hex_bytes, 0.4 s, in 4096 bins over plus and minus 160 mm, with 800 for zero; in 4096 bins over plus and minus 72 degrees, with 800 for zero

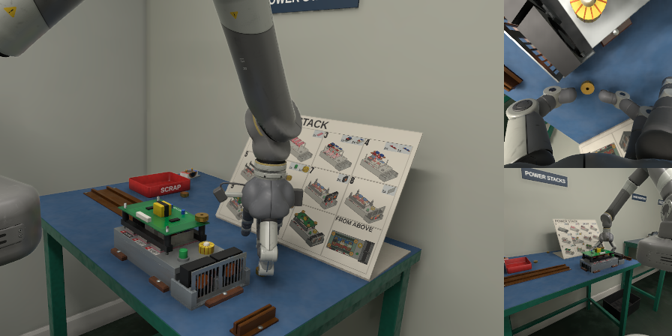R 43 363 724, 0 100 0, -5 0 100, 36, tips 0 -31 158, 30 124 157, 0 28 160, -30 122 160. Base. Camera 391, 1 24 97, 100 -6 0

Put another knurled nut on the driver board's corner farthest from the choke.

8077FF8F0800800800C51800800800800800800800800800800800800800800800
